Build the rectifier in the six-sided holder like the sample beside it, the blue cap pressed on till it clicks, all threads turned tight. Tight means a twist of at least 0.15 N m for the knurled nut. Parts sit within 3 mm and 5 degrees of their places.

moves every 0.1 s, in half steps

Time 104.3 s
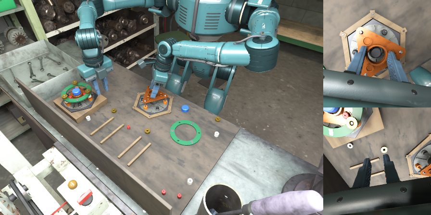C545 R440629403500600500573500569025e426575477 L488644416471596498492499600042e567574379

L502532499
L502530499
L501522502
L500514500
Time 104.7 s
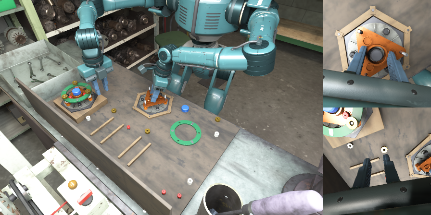C545 R440629403500600500573500569025e426575477 L488649416471596498492499600042e566577379

L500506500
hold
hold
L502504499498500501510
L502504499498500501507
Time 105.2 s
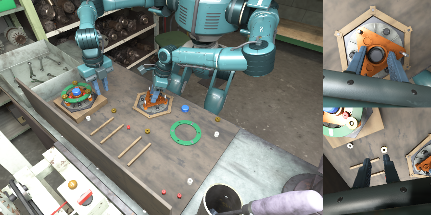C545 R440629403500600500573500569025e426575477 L489650416471596498492500600047e566578379

hold
L498500501
hold
hold
L499488498501500502500
